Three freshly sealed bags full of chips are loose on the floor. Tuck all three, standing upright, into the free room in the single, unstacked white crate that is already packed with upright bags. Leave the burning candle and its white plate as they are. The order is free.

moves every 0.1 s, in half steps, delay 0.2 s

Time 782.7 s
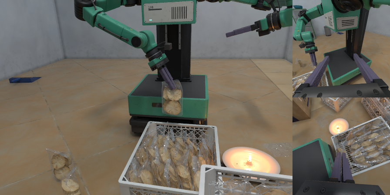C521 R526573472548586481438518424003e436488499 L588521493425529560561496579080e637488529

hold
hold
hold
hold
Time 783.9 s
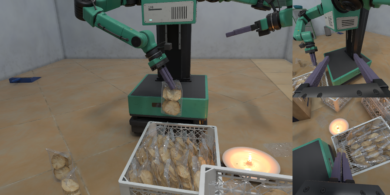C521 R526573472548586481438518424003e436488499 L588521493425529560561496579080e637488529

hold
hold
hold
hold
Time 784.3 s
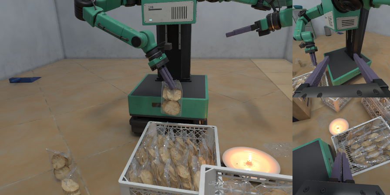C521 R526573472548586481438518424003e436488499 L588521493425529560561496579080e637488529

hold
hold
hold
hold
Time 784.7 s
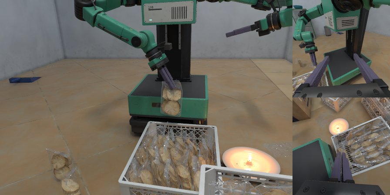C521 R526573472548586481438518424003e436488499 L588521493425529560561496579080e637488529

hold
hold
hold
hold
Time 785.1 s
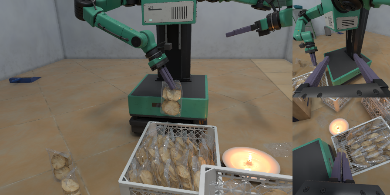C521 R526573472548586481438518424003e436488499 L588521493425529560561496579080e637488529

hold
hold
hold
hold
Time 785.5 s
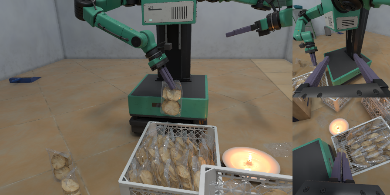C521 R526573472548586481438518424003e436488499 L588521493425529560561496579080e637488529

hold
hold
hold
hold
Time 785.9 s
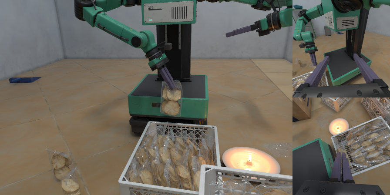C521 R526573472548586481438518424003e436488499 L588521493425529560561496579080e637488529

hold
hold
hold
hold
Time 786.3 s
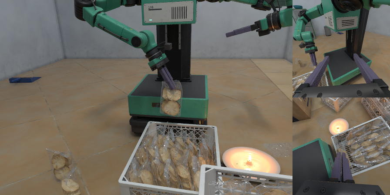C521 R526573472548586481438518424003e436488499 L588521493425529560561496579080e637488529

hold
hold
hold
hold
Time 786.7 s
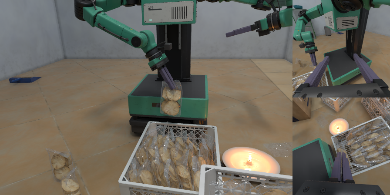C521 R526573472548586481438518424003e436488499 L588521493425529560561496579080e637488529

hold
hold
hold
hold
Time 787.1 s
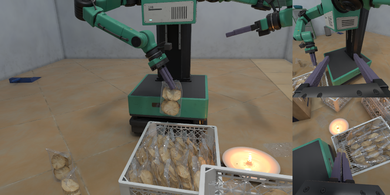C521 R526573472548586481438518424003e436488499 L588521493425529560561496579080e637488529

hold
hold
hold
hold
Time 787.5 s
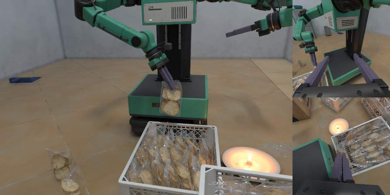C521 R526573472548586481438518424003e436488499 L588521493425529560561496579080e637488529

hold
hold
hold
hold
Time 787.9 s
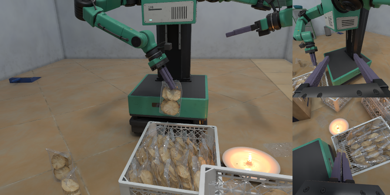C521 R526573472548586481438518424003e436488499 L588521493425529560561496579080e637488529

hold
hold
hold
hold
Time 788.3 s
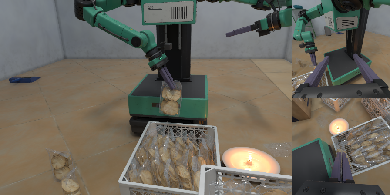C521 R526573472548586481438518424003e436488499 L588521493425529560561496579080e637488529

hold
hold
hold
hold
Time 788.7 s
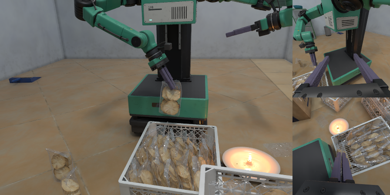C521 R526573472548586481438518424003e436488499 L588521493425529560561496579080e637488529

hold
hold
hold
hold
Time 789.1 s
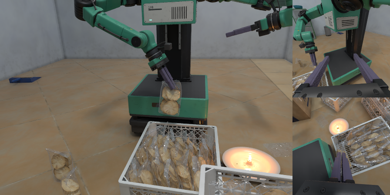C521 R526573472548586481438518424003e436488499 L588521493425529560561496579080e637488529

hold
hold
hold
hold
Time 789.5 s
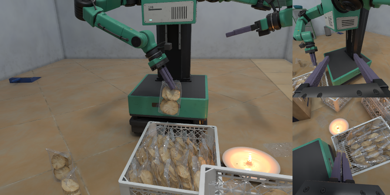C521 R526573472548586481438518424003e436488499 L588521493425529560561496579080e637488529

hold
hold
hold
hold
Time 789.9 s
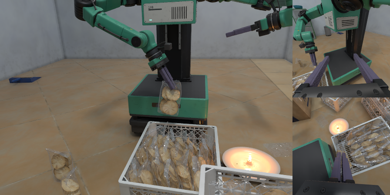C521 R526573472548586481438518424003e436488499 L588521493425529560561496579080e637488529

hold
hold
hold
hold
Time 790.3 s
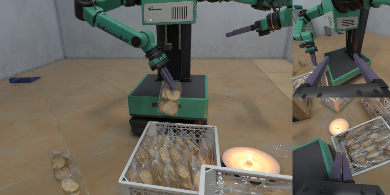C521 R526573472548586481438518424003e436488499 L588521493425529560561496579080e637488529

hold
hold
hold
hold
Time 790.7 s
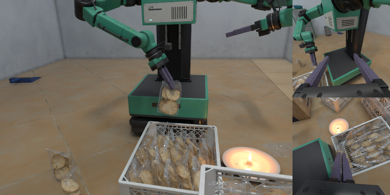C521 R526573472548586481438518424003e436488499 L588521493425529560561496579080e637488529

hold
hold
hold
hold
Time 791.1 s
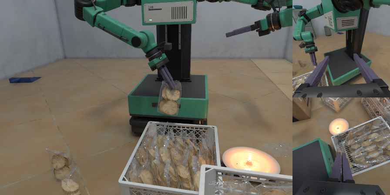C521 R526573472548586481438518424003e436488499 L588521493425529560561496579080e637488529

hold
hold
hold
hold
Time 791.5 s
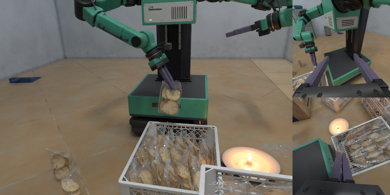C521 R526573472548586481438518424003e436488499 L588521493425529560561496579080e637488529

hold
hold
hold
hold
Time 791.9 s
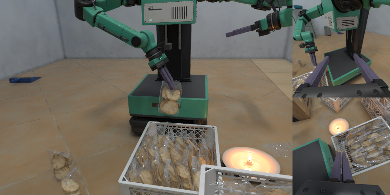C521 R526573472548586481438518424003e436488499 L588521493425529560561496579080e637488529

hold
hold
hold
hold
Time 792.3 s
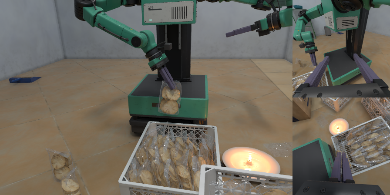C521 R526573472548586481438518424003e436488499 L588521493425529560561496579080e637488529

hold
hold
hold
hold
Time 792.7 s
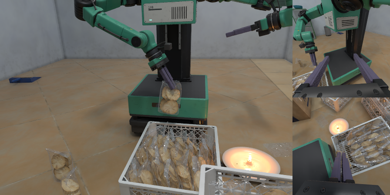C521 R526573472548586481438518424003e436488499 L588521493425529560561496579080e637488529

hold
hold
hold
hold
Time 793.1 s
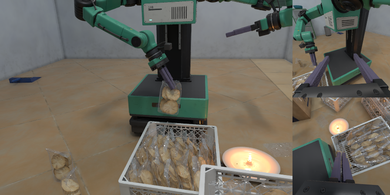C521 R526573472548586481438518424003e436488499 L588521493425529560561496579080e637488529

hold
hold
hold
hold
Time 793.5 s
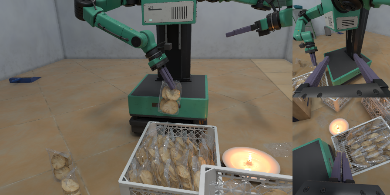C521 R526573472548586481438518424003e436488499 L588521493425529560561496579080e637488529

hold
hold
hold
hold
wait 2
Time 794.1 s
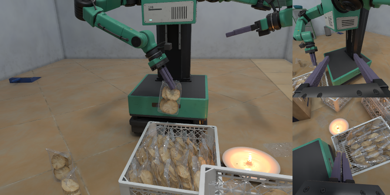C521 R526573472548586481438518424003e436488499 L588521493425529560561496579080e637488529

hold
hold
hold
hold
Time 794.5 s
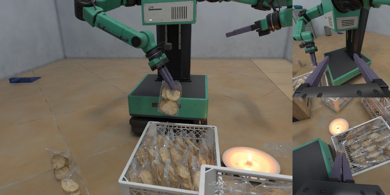C521 R526573472548586481438518424003e436488499 L588521493425529560561496579080e637488529

hold
hold
hold
hold
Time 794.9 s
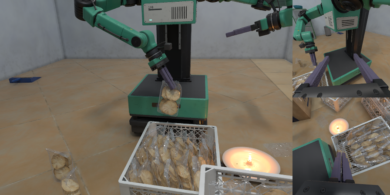C521 R526573472548586481438518424003e436488499 L588521493425529560561496579080e637488529

hold
hold
hold
hold
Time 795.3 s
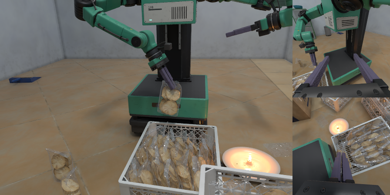C521 R526573472548586481438518424003e436488499 L588521493425529560561496579080e637488529

hold
hold
hold
hold
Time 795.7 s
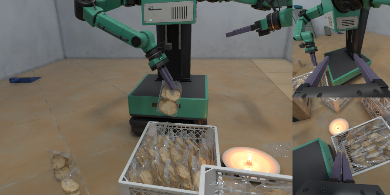C521 R526573472548586481438518424003e436488499 L588521493425529560561496579080e637488529

hold
hold
hold
hold
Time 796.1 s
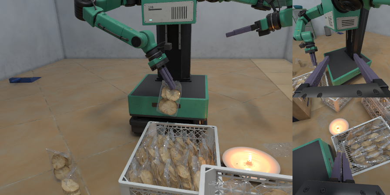C521 R526573472548586481438518424003e436488499 L588521493425529560561496579080e637488529

hold
hold
hold
hold
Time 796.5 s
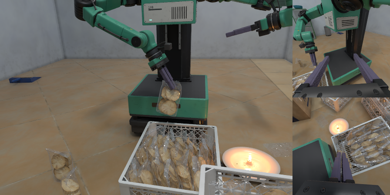C521 R526573472548586481438518424003e436488499 L588521493425529560561496579080e637488529

hold
hold
hold
hold
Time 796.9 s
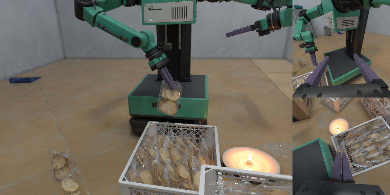C521 R526573472548586481438518424003e436488499 L588521493425529560561496579080e637488529

hold
hold
hold
hold
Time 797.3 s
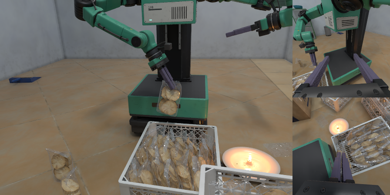C521 R526573472548586481438518424003e436488499 L588521493425529560561496579080e637488529

hold
hold
hold
hold
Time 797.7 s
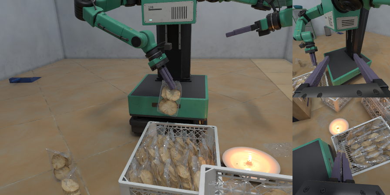C521 R526573472548586481438518424003e436488499 L588521493425529560561496579080e637488529

hold
hold
hold
hold
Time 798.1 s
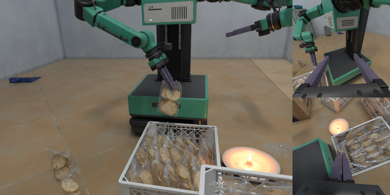C521 R526573472548586481438518424003e436488499 L588521493425529560561496579080e637488529

hold
hold
hold
hold
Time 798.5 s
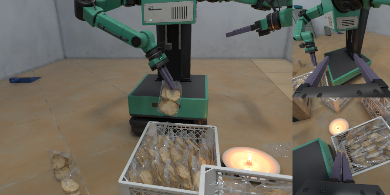C521 R526573472548586481438518424003e436488499 L588521493425529560561496579080e637488529

hold
hold
hold
hold
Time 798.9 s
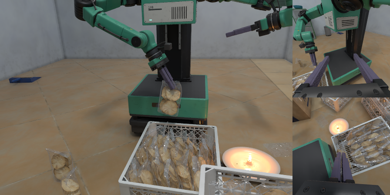C521 R526573472548586481438518424003e436488499 L588521493425529560561496579080e637488529

hold
hold
hold
hold
hold
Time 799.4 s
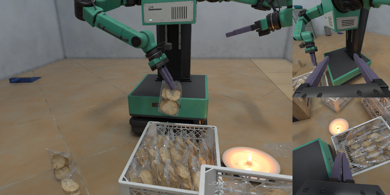C521 R526573472548586481438518424003e436488499 L588521493425529560561496579080e637488529

hold
hold
hold
hold
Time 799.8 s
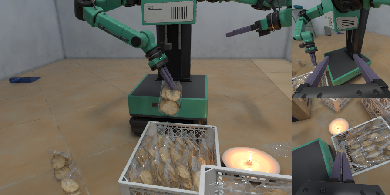C521 R526573472548586481438518424003e436488499 L588521493425529560561496579080e637488529

hold
hold
hold
hold
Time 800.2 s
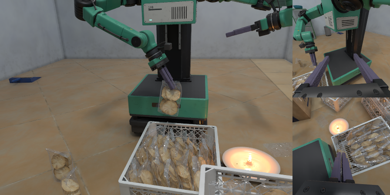C521 R526573472548586481438518424003e436488499 L588521493425529560561496579080e637488529

hold
hold
hold
hold
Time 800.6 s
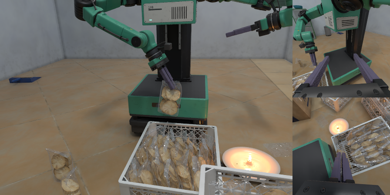C521 R526573472548586481438518424003e436488499 L588521493425529560561496579080e637488529

hold
R500502502502504492500
R502506502505508482500
R502508502505512474500
R502514502505514472500
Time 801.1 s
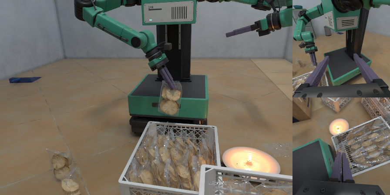C521 R526573472549585482437520425003e436488500 L588522493425529560561496579080e637488529

R500530500503512478500e493526520
R498546498500508486500e506532510
R498548492
R496546488
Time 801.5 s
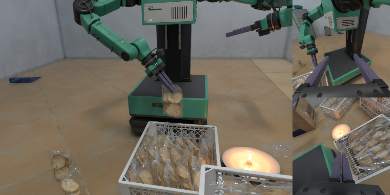C521 R527578472562576480436534432003e433493505 L588521493425529560561496579080e637488529

R494542486
R496542488
R500550500
R500558512500502500500
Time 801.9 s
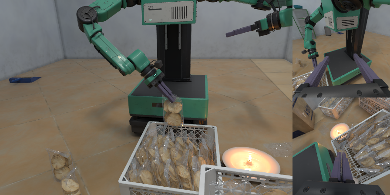C521 R526588470563575479435536433003e435502508 L588521493425529560561496579080e637488529

R492562514
R480562509
R468556509
R460548511
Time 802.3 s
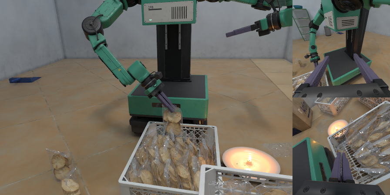C521 R526600471563575479435536433003e439513514 L588521493425529560561496579080e637488529

R456540513
R458536511
R474538507
R490538504
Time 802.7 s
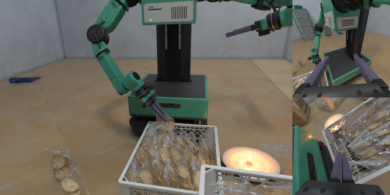C521 R518612473563574479435536433003e441521525 L588521493425529560561496579080e637488529

R500532502
R502524500
R502512498
hold
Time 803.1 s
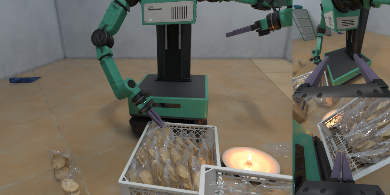C521 R514620474563574479435536433003e446526529 L588521493425529560561496579080e637488529

hold
hold
hold
hold
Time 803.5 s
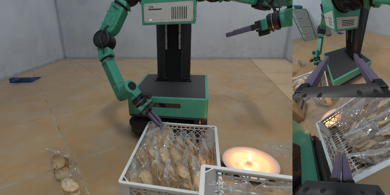C521 R514621474563575479435536433003e447527529 L588521493425529560561496579080e637488529

hold
hold
hold
hold
